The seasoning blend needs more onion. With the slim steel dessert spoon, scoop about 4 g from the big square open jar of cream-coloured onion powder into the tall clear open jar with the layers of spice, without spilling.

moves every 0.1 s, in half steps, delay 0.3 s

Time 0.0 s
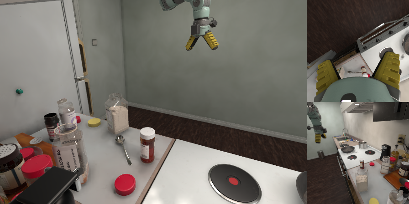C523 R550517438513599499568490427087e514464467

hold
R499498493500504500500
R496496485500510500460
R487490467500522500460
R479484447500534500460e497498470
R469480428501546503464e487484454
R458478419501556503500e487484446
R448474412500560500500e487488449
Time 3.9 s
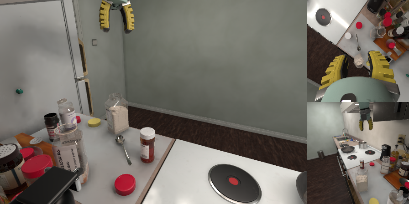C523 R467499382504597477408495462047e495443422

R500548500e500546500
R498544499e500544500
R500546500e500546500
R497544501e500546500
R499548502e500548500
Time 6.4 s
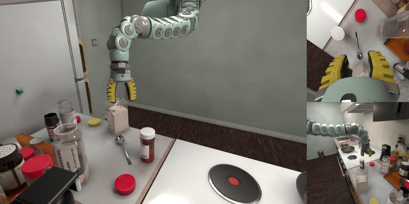C523 R467557382504597477408495462047e495500422

R501544498e500544500
R500544500e500544500
R500544500e500544500
R500544500e500542500
R498540499e500540500
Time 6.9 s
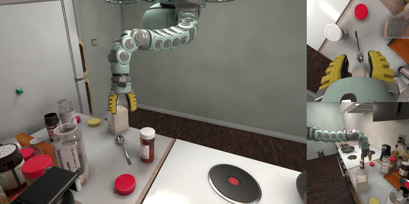C523 R467567382504597477408495462047e495511422

R499542502e500542500
R500544500e500544500
R500542500e500544500
R500544500e500546500
R500544500e502546501
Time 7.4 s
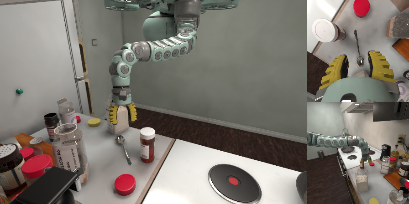C523 R467578382504597477408495462047e495521422

R502542501e502546501
R500534500e502542501
R500528500e499534502
R501522498e500522500
R501514498e500512500
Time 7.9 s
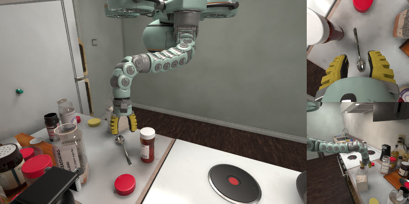C523 R467589382504597477408495462047e495533422

hold
hold
R500502500
hold
hold
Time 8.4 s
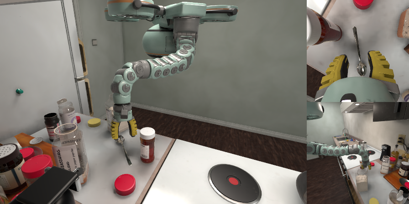C523 R467593382504597477408495462047e495536422

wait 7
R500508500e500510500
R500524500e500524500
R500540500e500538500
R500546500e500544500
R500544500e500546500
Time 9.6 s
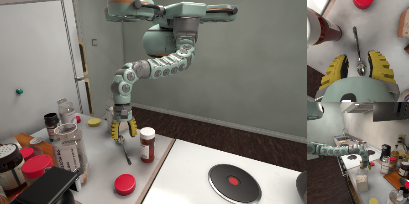C523 R467594382504597477408495462047e495538422

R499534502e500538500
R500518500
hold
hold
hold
